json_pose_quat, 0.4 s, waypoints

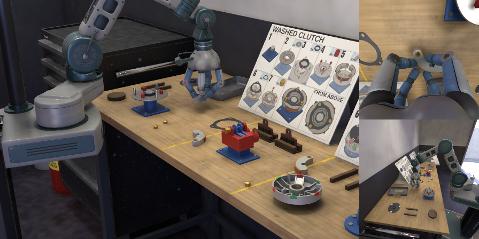R 546 160 52, 0 0 -100, 48 88 0, 27, tips 0 -19 154, 34 0 158, 0 27 156, -12 0 151. Base. Camera 26 -1599 654, 22 91 -35, 97 -25 -5
{"arm": {"position": [0.546, 0.160, 0.052], "rotation": [0.002, 0.247, 0.969, 0.002], "gripper": 0.027, "thumb": [0.000, -0.019, 0.154], "index": [0.034, 0.000, 0.158], "middle": [0.000, 0.027, 0.156], "ring": [-0.012, 0.000, 0.151]}, "base": [0.000, 0.000, 0.000]}

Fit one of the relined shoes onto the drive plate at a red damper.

{"arm": {"position": [0.546, 0.160, 0.064], "rotation": [0.003, 0.250, 0.968, 0.003], "gripper": 0.013, "thumb": [0.000, -0.014, 0.152], "index": [0.012, 0.000, 0.149], "middle": [0.000, 0.011, 0.149], "ring": [-0.012, 0.000, 0.150]}}
